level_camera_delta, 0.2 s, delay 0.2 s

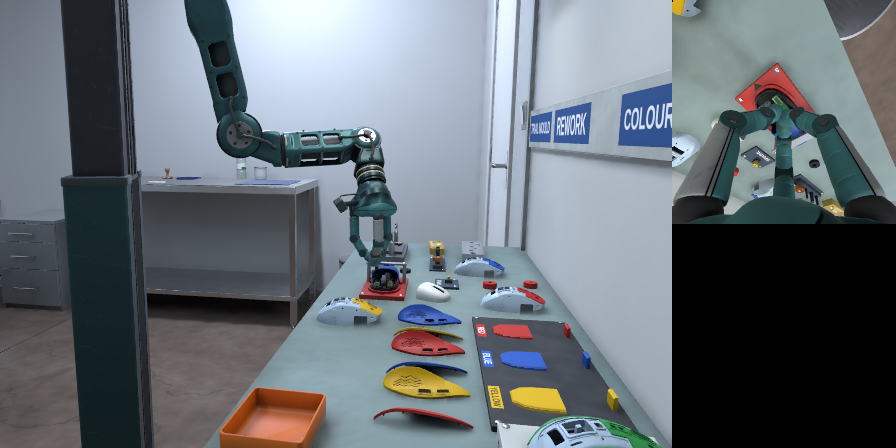R 76 248 1130, 0 100 0, -21 0 98, 0, tips 0 -10 152, -1 0 148, -9 5 153. Base. Camera 325, 0 15 99, 100 0 0

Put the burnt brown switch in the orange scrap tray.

R500493500500500500554t500537469i466480458m543475449 B500500500
